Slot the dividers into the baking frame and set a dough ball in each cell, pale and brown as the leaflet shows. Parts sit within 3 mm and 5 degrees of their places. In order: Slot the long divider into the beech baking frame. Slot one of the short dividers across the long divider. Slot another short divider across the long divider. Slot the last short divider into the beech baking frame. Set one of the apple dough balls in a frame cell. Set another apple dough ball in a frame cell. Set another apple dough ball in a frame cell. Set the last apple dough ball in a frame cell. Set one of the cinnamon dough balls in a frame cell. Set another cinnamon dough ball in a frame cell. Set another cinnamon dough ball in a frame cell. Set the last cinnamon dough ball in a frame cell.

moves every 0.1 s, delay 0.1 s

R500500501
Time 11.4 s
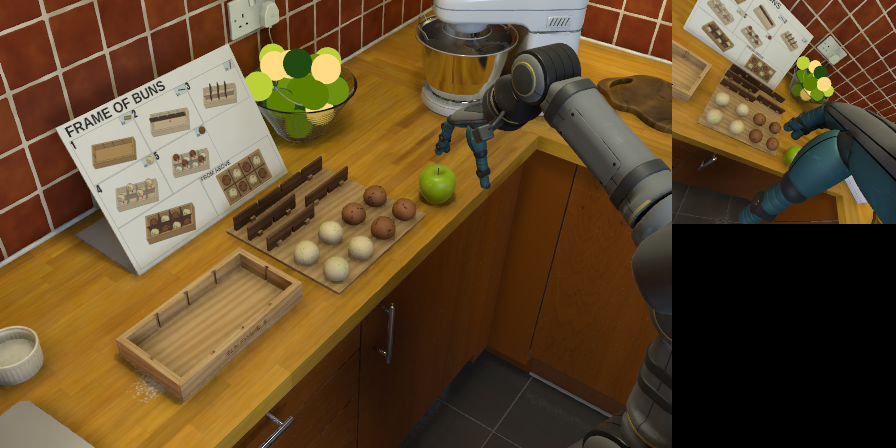C539 R546646465500600500449500586081t513490603i518589604m503590605e595631381

B504500500
B514498500
B527496500
B540495500
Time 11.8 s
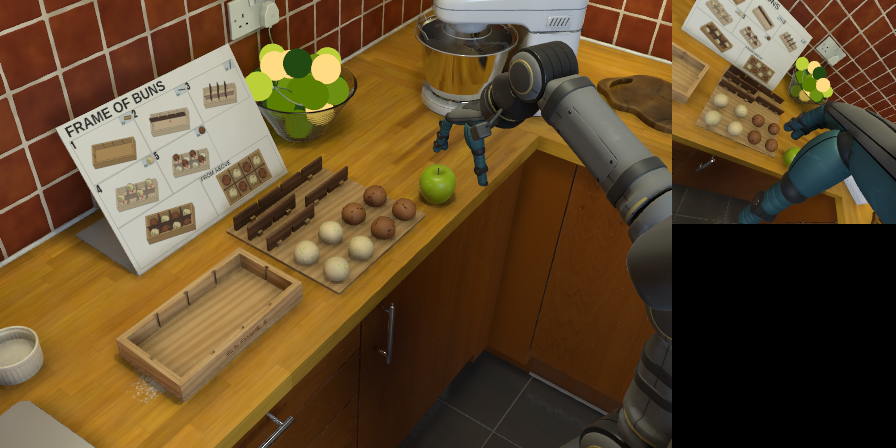C539 R545646468500600501449499586081t513490603i518589604m503590605e594631383

B551494500
B559492500
B563491500
B564492500
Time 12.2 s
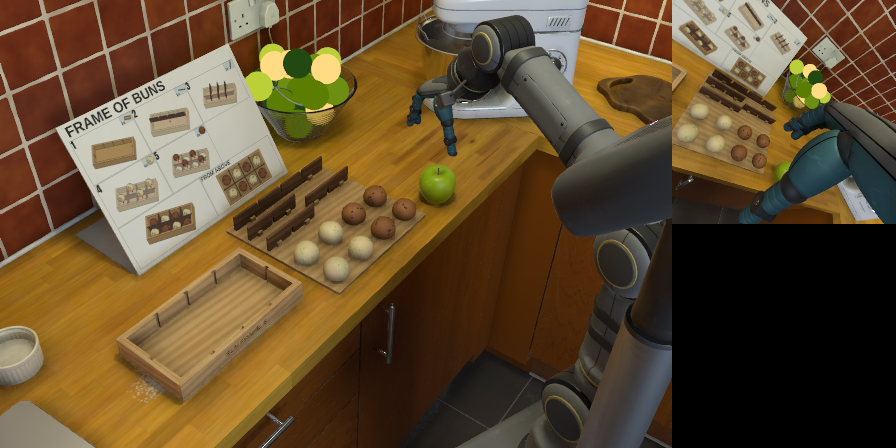C539 R537646485500600500449500586081t513490603i518589604m503590605e586631401

B562492500
B556493500
B548494500
B537496500
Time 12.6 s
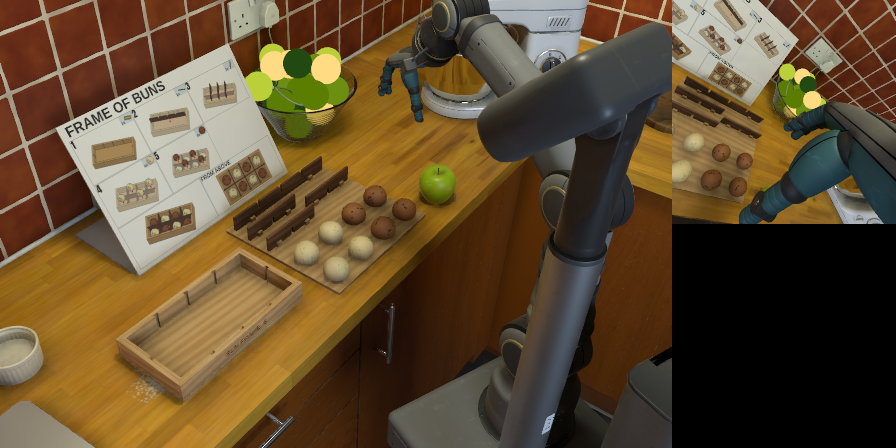C539 R526647512500600500449500586081t513490603i518589604m503590605e577631424

B523497500
B509499500
hold
hold
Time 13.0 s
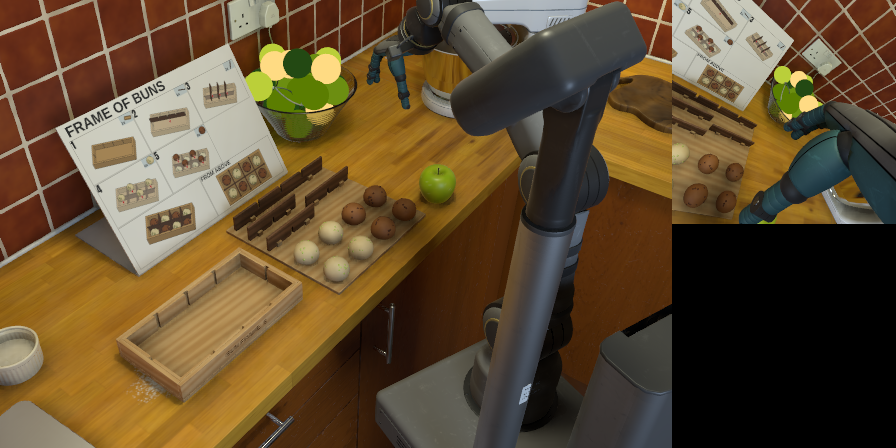C539 R523646519500600500449500586081t513490603i518589604m503590605e572631434

hold
hold
hold
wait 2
Ri501500500
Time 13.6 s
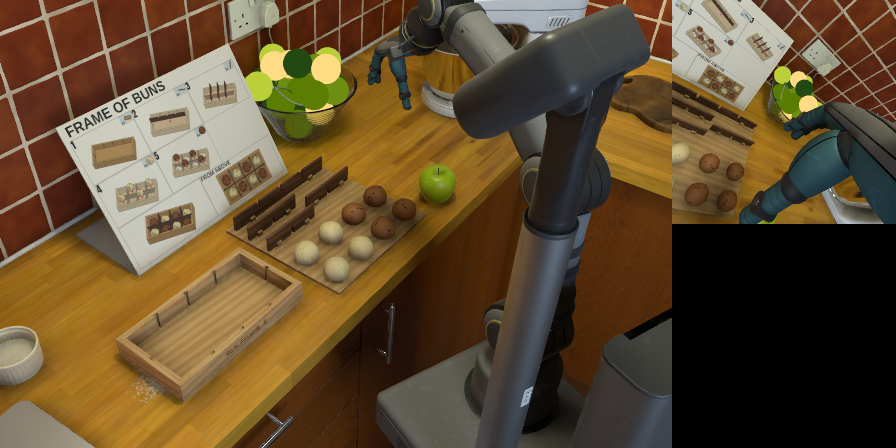C539 R523646519500600500449500586081t513490603i518589604m504590605e572631434

Rm501500500
Ri502500500m502500500
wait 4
R499501502i500499500
R492509506500499500500t500506501i500491501m500494500
R483519511500498500500t500511501i500486501m500488500
R471531517500495500500t500512501i500486501m500488500
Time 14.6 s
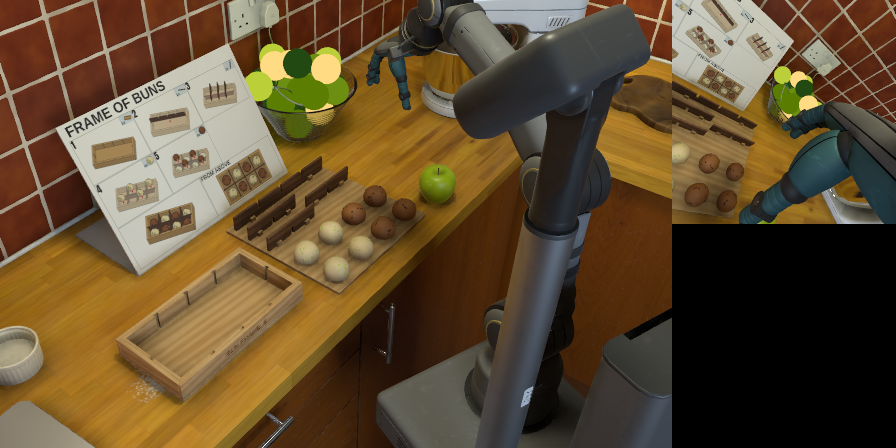C539 R523647519500600500449500586081t513491604i520586605m505589605e572631434

R462540522500493500500t500512500i500488500m500488500
R456547525500492500500t500511500i500489500m500488500
R453550527500491500500t500512500i500490500m500488500
R453551527500491500500t500512500i500489500m500488500
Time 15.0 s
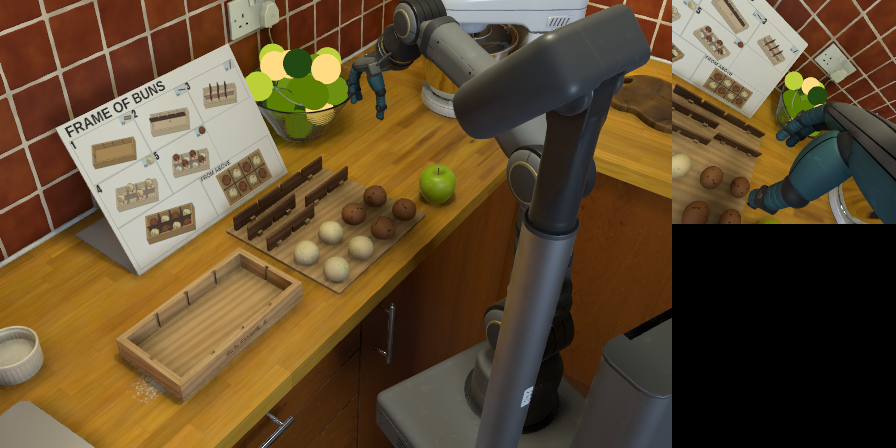C539 R513657525500600500444500583053t513506605i520569606m505573605e568631440

R453551527500491501500t500511500i500488500m500488500
R453551527500491501500t500510500i500494500m500489500
R452551527500491501500t500509500i500495500m500495500
R452551528501491501500t500504500m500496500
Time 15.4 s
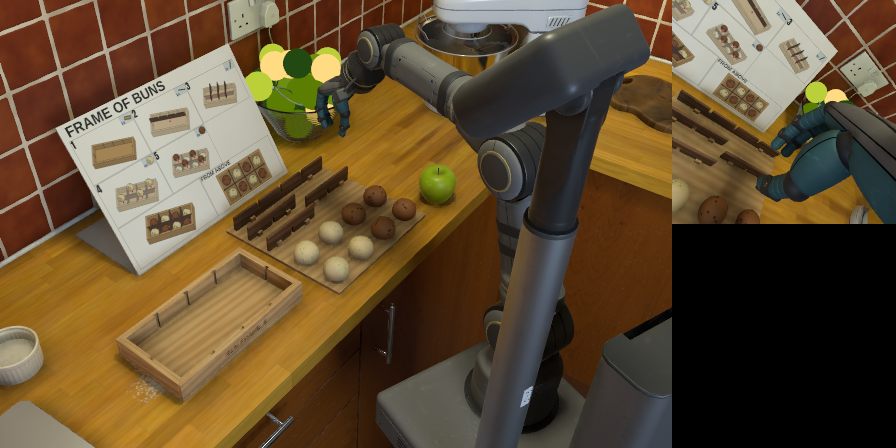C539 R498673533501600500436501577026t513518605i520557606m505558606e560634450

R452551528501491501500t500500499m500499500
R453552527501491501500t500506498i500495498m500495498
R454552526500490501500t500502500i500499500m500499500
R458555525500491501500t500505499i500497499m500497499
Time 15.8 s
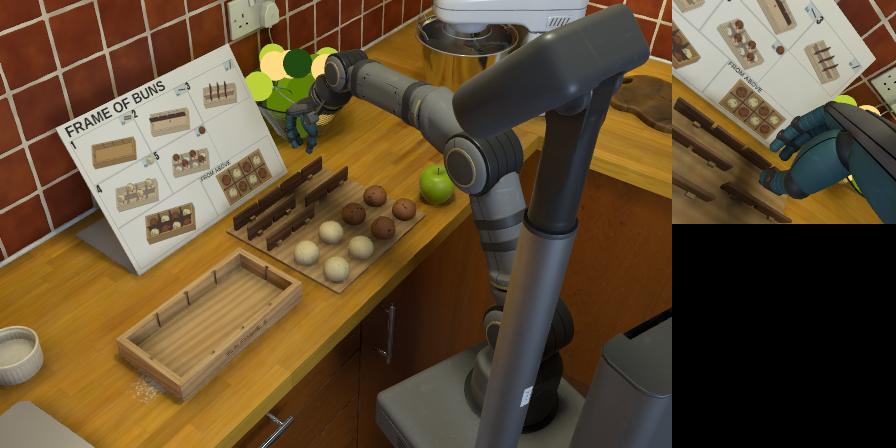C539 R483689541500600500429500570018t513523604i520554605m505555605e551641462

R463556522500491500500t501510498i499496499m500495499
R473552516501493501500t500499500i500502500m500501500
R483543510501495501500
R492528505t499494502
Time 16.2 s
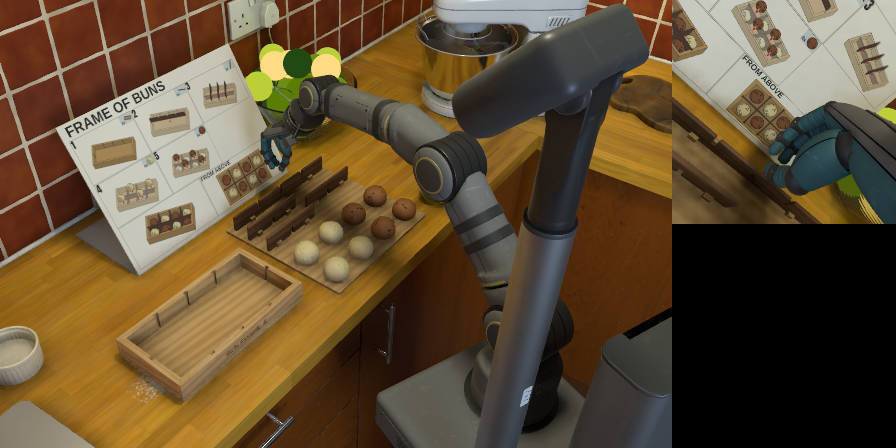C539 R471705548501600499423501563007t513531603i519550604m505551604e542653473

R497515503
hold
hold
hold
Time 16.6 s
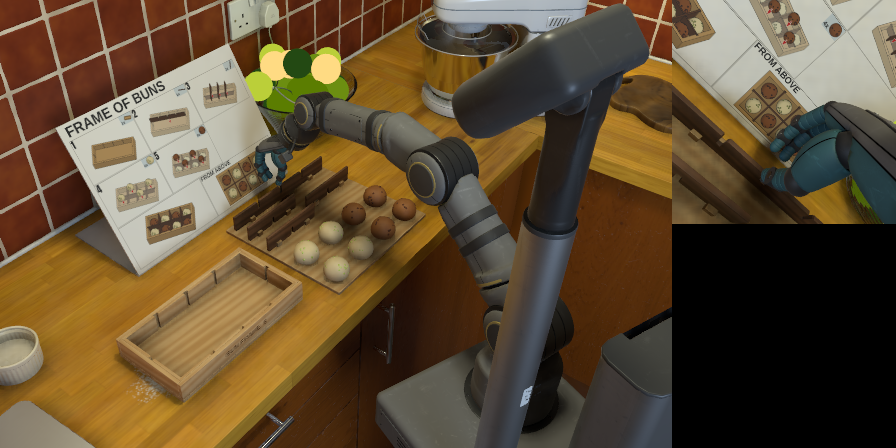C539 R469713549500600500421500561017t512525605i520554605m505554605e541656475

hold
hold
hold
R501498500
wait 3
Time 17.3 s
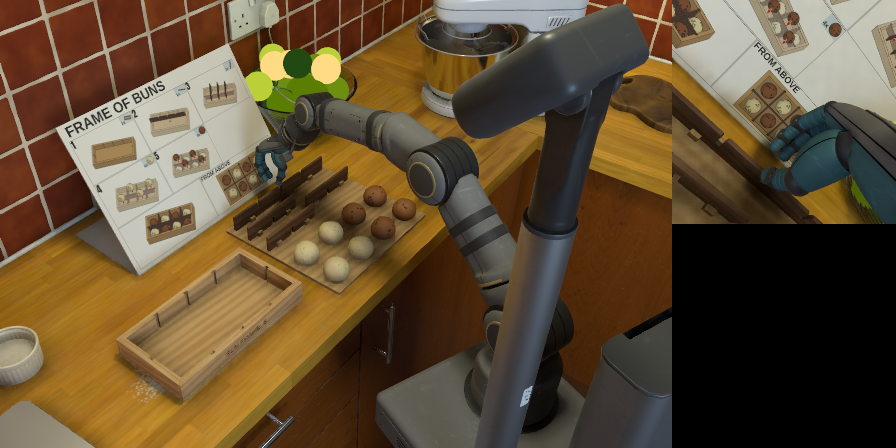C539 R469712549500600500421500561017t512525605i520554605m505554605e541656475

R501500501
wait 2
R500509500
R500518499t500504499i500498500m500498500
R500526499t500506499i500496500m500496500
R500526499t500506500i500496500
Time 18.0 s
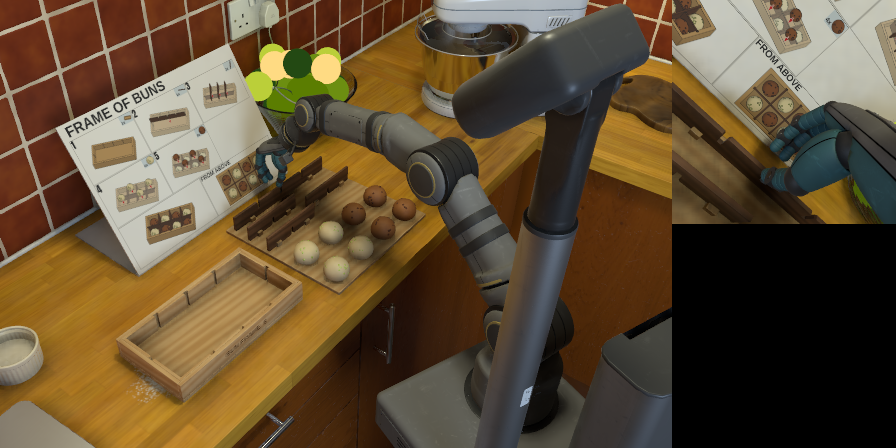C539 R469714549500600500421500561016t512525605i520554605m505554605e541656476

R501519500i500496500m500496500
R501511500t500503500i500496500m500496500
Rt500504500i500496500m500496500
Rt500505500i500495500m500496500
